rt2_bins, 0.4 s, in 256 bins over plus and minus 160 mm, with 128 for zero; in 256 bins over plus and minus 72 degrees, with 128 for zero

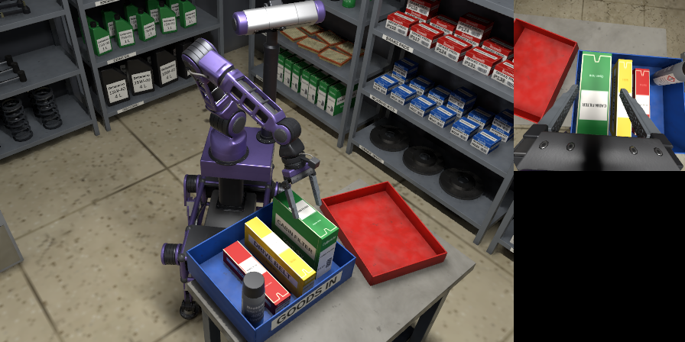R 441 302 239, 36 33 -87, 69 -72 1, 80. Camera 1466 238 1306, -74 -6 -67, -11 99 2

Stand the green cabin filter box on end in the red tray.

0 125 129 126 128 129 129 0
